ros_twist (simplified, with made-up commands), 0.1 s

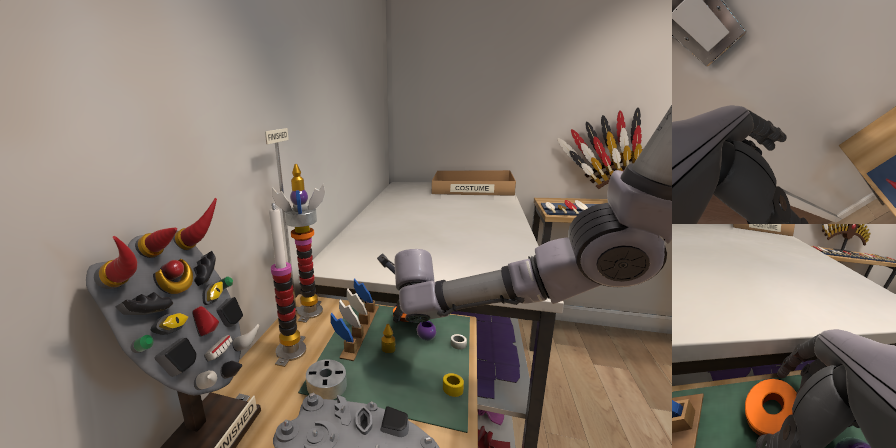R 432 -509 17, 38 -18 -91, -52 -85 -5, 43, tips 15 7 124, 24 86 126, 5 44 74, -11 40 66, -27 38 59. L 592 425 282, 0 0 -100, -100 0 0, 96, tips 15 12 123, 26 -105 124, 5 -106 125, -16 -106 122, -40 -102 103. Base. Camera 307 264 500, 35 -89 -30, -94 -34 -6

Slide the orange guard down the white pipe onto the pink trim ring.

right_twist: {linear: {x: -0.001, y: 0.000, z: -0.004}, angular: {x: 0.00, y: 0.00, z: 0.00}}
right_gripper: {position: 0.036}
right_thumb: {thumb_x: 0.000, thumb_y: 0.000, thumb_z: 0.000}
right_index: {index_x: -0.001, index_y: -0.013, index_z: 0.000}
right_middle: {middle_x: 0.000, middle_y: 0.000, middle_z: 0.000}
right_ring: {ring_x: 0.000, ring_y: 0.000, ring_z: 0.000}
right_little: {little_x: 0.000, little_y: 0.000, little_z: 0.000}
left_twist: {linear: {x: 0.000, y: 0.000, z: 0.000}, angular: {x: 0.00, y: 0.00, z: 0.00}}
left_gripper: {position: 0.096}
left_thumb: {thumb_x: 0.000, thumb_y: 0.000, thumb_z: 0.000}
left_index: {index_x: 0.000, index_y: 0.000, index_z: 0.000}
left_middle: {middle_x: 0.000, middle_y: 0.000, middle_z: 0.000}
left_ring: {ring_x: 0.000, ring_y: 0.000, ring_z: 0.000}
left_little: {little_x: 0.000, little_y: 0.000, little_z: 0.000}
cmd_vel: {linear: {x: 0.000, y: 0.000}, angular: {z: 0.00}}
